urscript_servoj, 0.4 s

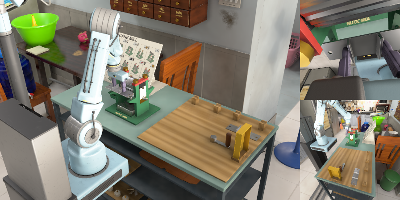R joints 6 20 42 121 -33 52 34, 413 185 171, 1 0 -100, -2 -100 0, 51. Torso joints 543. Base. Camera -562 -893 955, 64 57 -52, 65 -76 -3
servoj([0.1115, 0.3502, 0.7257, 2.1163, -0.5704, 0.9082, 0.6006])
rq_move(74)
set_torso([0.543])
set_base([0.000, 0.000, 0.0000])

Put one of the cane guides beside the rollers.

servoj([0.1133, 0.3726, 0.7244, 2.1068, -0.5935, 0.9043, 0.6140])
rq_move(107)
